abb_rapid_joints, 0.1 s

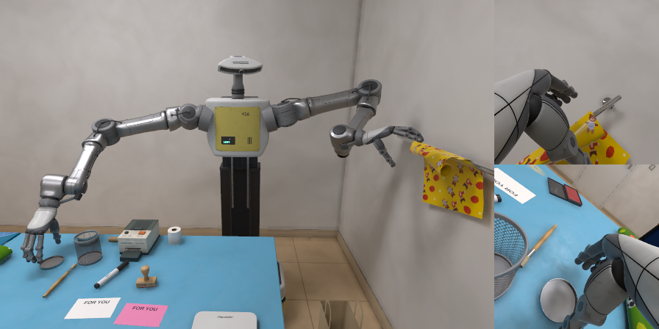R joints 32 80 -58 81 77 -25 16, 623 -642 61, 1 0 -100, 100 0 1, 98, tips 9 -7 134, 25 108 136, 6 107 135, -11 108 131. L joints 87 106 -122 135 -5 -103 127, 499 610 395, 41 71 -58, -29 -50 -82, 104, tips 9 10 133, 25 -112 135, 7 -113 135, -11 -113 131. Torso joints 721. Camera 1478 88 635, -96 -3 -28, -3 100 0
T_ROB_R: MoveAbsJ [32.5,80.0,-58.2,80.9,76.8,-25.3,15.8], vmax, fine, tool0;
T_ROB_R: g_MoveTo 98.4;
T_ROB_R: Set_thumb [9.1,-7.3,133.7];
T_ROB_R: Set_index [24.9,107.7,135.7];
T_ROB_R: Set_middle [6.1,106.9,135.4];
T_ROB_R: Set_ring [-11.2,107.8,131.5];
T_ROB_L: MoveAbsJ [87.4,105.9,-122.0,134.6,-5.3,-102.7,127.4], vmax, fine, tool0;
T_ROB_L: g_MoveTo 103.7;
T_ROB_L: Set_thumb [8.7,10.2,132.9];
T_ROB_L: Set_index [25.0,-112.3,134.7];
T_ROB_L: Set_middle [6.5,-112.6,135.4];
T_ROB_L: Set_ring [-11.4,-113.2,131.4];
Set_torso [720.5];

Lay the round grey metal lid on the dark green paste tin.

T_ROB_R: MoveAbsJ [32.1,79.4,-58.3,80.2,76.6,-24.7,15.6], vmax, fine, tool0;
T_ROB_R: g_MoveTo 97.4;
T_ROB_R: Set_thumb [9.7,-5.9,133.7];
T_ROB_R: Set_index [24.8,107.7,135.7];
T_ROB_R: Set_middle [6.0,107.5,135.4];
T_ROB_R: Set_ring [-11.1,108.3,131.4];
T_ROB_L: Set_thumb [9.0,9.7,133.3];
T_ROB_L: Set_index [24.9,-112.2,135.2];
T_ROB_L: Set_middle [6.5,-112.2,135.4];
T_ROB_L: Set_ring [-11.3,-112.7,131.4];
